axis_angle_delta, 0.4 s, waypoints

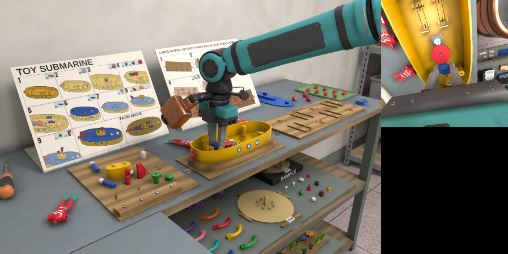R 672 -37 47, 0 1 -100, -95 32 0, 25. Base. Camera 255 755 460, 50 -78 -38, -84 -54 -1

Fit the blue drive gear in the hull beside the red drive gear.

position: 0.0 0.0 -0.8; rotation: -0.08 -1.00 0.04 0.1; gripper: 0.0
base: 0.0 0.0 0.0
